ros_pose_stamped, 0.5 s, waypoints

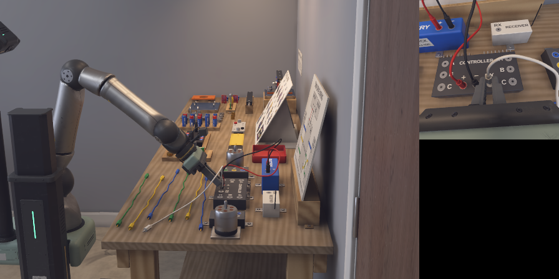R -72 -562 68, 0 -70 -71, -100 0 0, 10. Base. Camera -1801 -705 670, 96 9 -26, 9 -100 -2
pose: {position: {x: -0.0717, y: -0.5619, z: 0.0684}, orientation: {x: 0.654, y: -0.653, z: 0.270, w: 0.269}}
gripper: {position: 0.0099}
base: {forward: 0.0000, left: 0.0000, turn_left: 0.000}

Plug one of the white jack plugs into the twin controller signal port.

pose: {position: {x: -0.0710, y: -0.5611, z: 0.0508}, orientation: {x: 0.656, y: -0.653, z: 0.269, w: 0.267}}
gripper: {position: 0.0000}
base: {forward: -0.0003, left: 0.0001, turn_left: 0.000}
